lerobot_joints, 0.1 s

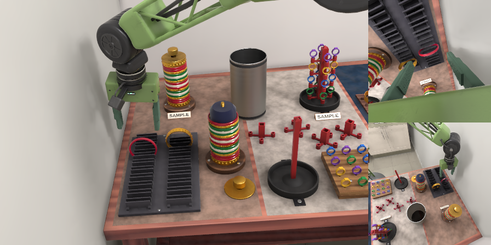R joints -5 53 65 -4 55 63, 1093 74 973, 13 -5 -99, 82 56 8, 80. Torso joints 630. Base. Camera 464 584 1515, 56 -60 -57, -77 -63 -10
{"j1.pos": -4.9, "j2.pos": 52.9, "j3.pos": 65.3, "j4.pos": -4.2, "j5.pos": 54.9, "j6.pos": 63.2, "grip.pos": 76, "t1.pos": 630.1, "forward.pos": 0.0, "left.pos": 0.0, "turn_left.pos": 0.0}

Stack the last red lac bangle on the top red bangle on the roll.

{"j1.pos": -6.8, "j2.pos": 53.9, "j3.pos": 67.5, "j4.pos": -14.8, "j5.pos": 51.4, "j6.pos": 67.6, "grip.pos": 76, "t1.pos": 630.2, "forward.pos": 0.1, "left.pos": 0.1, "turn_left.pos": 0.0}
